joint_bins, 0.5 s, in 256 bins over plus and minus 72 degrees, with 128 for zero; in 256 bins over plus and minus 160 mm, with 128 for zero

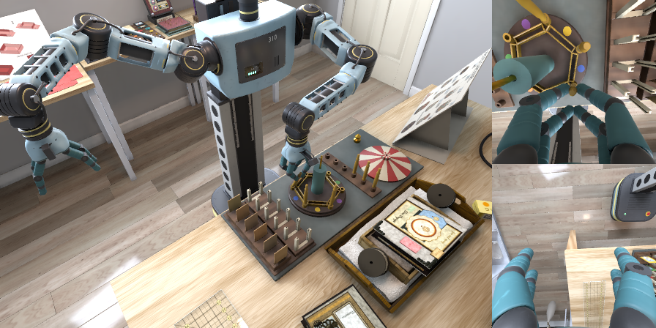R joints 39 128 -53 81 -61 88 53, 215 -671 326, 0 0 -100, 0 100 0, 112, tips 19 -66 131, 19 66 131, -19 66 131, -19 -66 131. L joints 81 0 -93 83 -99 86 -10, 408 -89 121, 0 0 -100, -6 -100 0, 7, tips 19 10 131, 19 -13 132, -19 -6 131, -19 6 131. Torso joints 686. Base. Camera 932 -556 870, -62 34 -71, 54 84 -7

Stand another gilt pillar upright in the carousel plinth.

128 128 128 128 128 128 128 255 128 128 128 128 128 128 128 128 128 128 128 128 128 129 128 135 128 129 133 0 128 128 128 128 129 127 128 129 127 128 127 128 128 128 128 128
